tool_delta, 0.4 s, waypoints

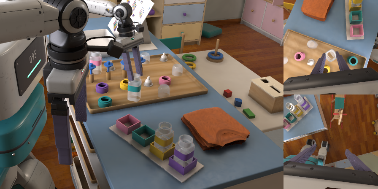R -118 437 546, 0 100 0, -6 0 -100, 128. L 6 642 1206, 23 96 -19, -64 0 -77, 43. Base. Camera 760, 3 52 85, 100 -5 0

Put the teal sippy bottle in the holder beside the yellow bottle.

R500500500 L508501481500500500490 B500500500
